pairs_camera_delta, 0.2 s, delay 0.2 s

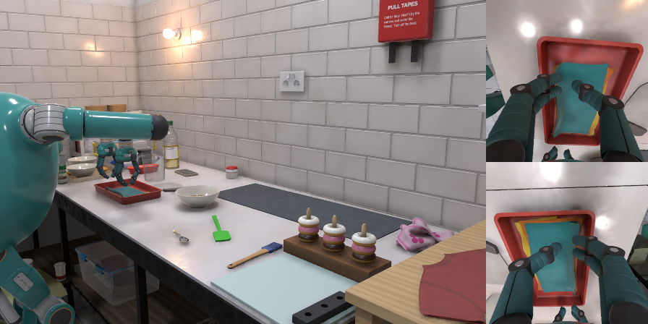R -477 82 1754, 1 98 20, -76 13 -64, 15, tips 0 -17 145, 12 16 146, -12 15 146. L -605 57 1911, 1 98 19, 76 -13 64, 14, tips 0 16 146, 12 -15 147, -12 -15 147. Base. Camera 1246, -2 -98 -19

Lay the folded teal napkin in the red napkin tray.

R: position x=-1 y=-20 z=-6 grip=+63 thumb thumb_x=+0 thumb_y=-34 thumb_z=+0 index index_x=+0 index_y=+34 index_z=+0 middle middle_x=+0 middle_y=+34 middle_z=+0 | L: position x=-2 y=-21 z=-3 grip=+60 thumb thumb_x=+0 thumb_y=+33 thumb_z=-1 index index_x=+0 index_y=-33 index_z=+0 middle middle_x=+0 middle_y=-33 middle_z=+0 | base forward=+0 left=+0 turn_left=+0.0
